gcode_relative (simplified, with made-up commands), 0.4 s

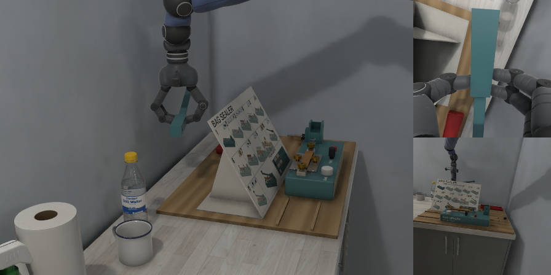R 979 -3 232, 1 0 -100, 88 48 1, 27, tips 0 -27 158, 15 23 160, -15 23 160. Base. Camera 119 1112 657, 54 -78 -32, -83 -56 -3

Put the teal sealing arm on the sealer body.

G91 G1 X-24.7 Y-22.1 Z85.5 A0.0 B-0.4 C6.2 S11.6
